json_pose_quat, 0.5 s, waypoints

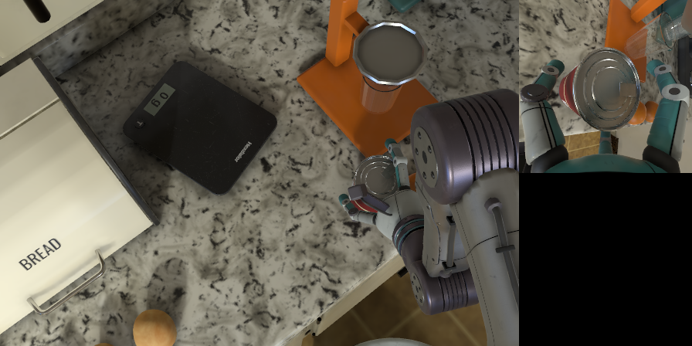R 407 -159 77, 71 -33 -63, -26 -95 20, 110, tips 0 -62 123, 54 31 123, -53 31 123. Camera 260 127 918, 30 -17 -94, -60 -80 -5
{"arm": {"position": [0.407, -0.159, 0.077], "rotation": [0.146, 0.899, -0.078, 0.406], "gripper": 0.110, "thumb": [0.000, -0.062, 0.123], "index": [0.054, 0.031, 0.123], "middle": [-0.053, 0.031, 0.123]}}

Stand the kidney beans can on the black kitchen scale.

{"arm": {"position": [0.411, -0.162, 0.071], "rotation": [0.155, 0.887, -0.076, 0.428], "gripper": 0.095, "thumb": [0.000, -0.056, 0.123], "index": [0.045, 0.026, 0.123], "middle": [-0.045, 0.026, 0.123]}}
